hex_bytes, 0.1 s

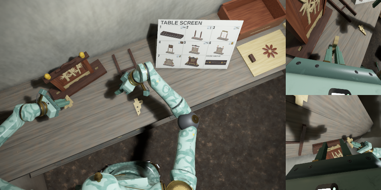R -120 1033 311, -61 78 -14, -34 -42 -84, 40. L -394 1078 258, 57 72 40, 71 -18 -68, 9. Base. Camera 1212, 0 96 26, 100 0 0

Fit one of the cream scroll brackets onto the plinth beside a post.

800800800800800800A327946E17A77F1833899FFF800800800
